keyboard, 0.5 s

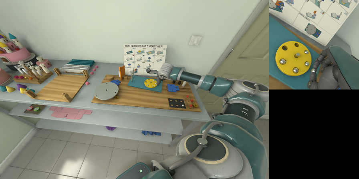R 186 489 542, 0 100 2, 22 -2 97, 3, tips 18 33 106, 18 58 108, 7 44 64, -10 41 58, -22 41 52. Base. Head -29 46. Camera 554, 0 72 69, 100 0 0

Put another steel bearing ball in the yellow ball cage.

> a47 f25 w73 e3 x2
